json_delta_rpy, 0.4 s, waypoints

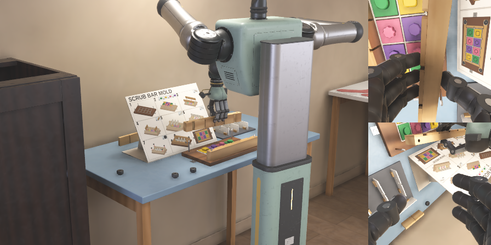R 394 -271 1149, 5 72 -69, -1 69 72, 56, tips 0 -38 144, 23 35 146, 0 36 146, -23 36 147. L 342 -23 988, -2 1 -100, 100 -1 -2, 18, tips 0 19 145, 23 -17 146, 0 -17 146, -23 -17 147. Base. Camera -1494 1324 1638, 81 -52 -28, -54 -84 -1

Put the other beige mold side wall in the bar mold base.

{"right": {"position": {"x": 0.2, "y": -0.2, "z": -0.1}, "thumb": {"thumb_x": 0.0, "thumb_y": -0.1, "thumb_z": 0.0}, "index": {"index_x": 0.0, "index_y": 0.4, "index_z": 0.0}, "middle": {"middle_x": 0.0, "middle_y": -0.1, "middle_z": 0.1}, "ring": {"ring_x": 0.0, "ring_y": -0.1, "ring_z": 0.1}}, "left": {"position": {"x": 0.1, "y": -0.1, "z": 0.5}, "rotation": {"roll": 0.1, "pitch": 0.0, "yaw": 0.0}, "grip": 0.03, "thumb": {"thumb_x": 0.0, "thumb_y": -21.0, "thumb_z": -9.0}, "index": {"index_x": 0.0, "index_y": 12.2, "index_z": -4.5}, "middle": {"middle_x": 0.0, "middle_y": 11.0, "middle_z": -4.0}, "ring": {"ring_x": 0.0, "ring_y": 13.1, "ring_z": -5.3}}, "base": {"forward": 6.0, "left": -38.1, "turn_left": 6.4}}
